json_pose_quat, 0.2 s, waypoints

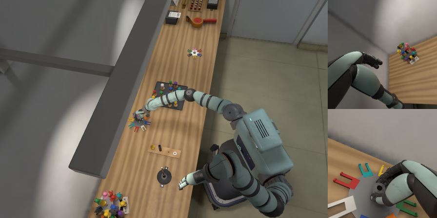R 637 -546 22, 27 35 -90, 79 -61 0, 19, tips 13 21 105, 18 52 105, 3 52 105. L 486 111 641, 0 0 -100, -100 0 0, 81, tips 13 10 103, 18 -89 104, 3 -90 105. Base. Camera 595 250 1498, -10 -49 -87, -95 30 -6
{"right": {"position": [0.637, -0.546, 0.022], "rotation": [0.099, -0.875, -0.429, -0.200], "gripper": 0.019, "thumb": [0.013, 0.021, 0.105], "index": [0.018, 0.052, 0.105], "middle": [0.003, 0.052, 0.105]}, "left": {"position": [0.486, 0.111, 0.641], "rotation": [0.001, -0.707, 0.707, 0.000], "gripper": 0.081, "thumb": [0.013, 0.010, 0.103], "index": [0.018, -0.089, 0.104], "middle": [0.003, -0.090, 0.105]}, "base": [0.000, 0.000, 0.000]}

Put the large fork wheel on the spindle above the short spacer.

{"right": {"gripper": 0.001, "thumb": [0.014, 0.037, 0.101], "index": [0.017, 0.042, 0.102], "middle": [0.004, 0.049, 0.103]}}
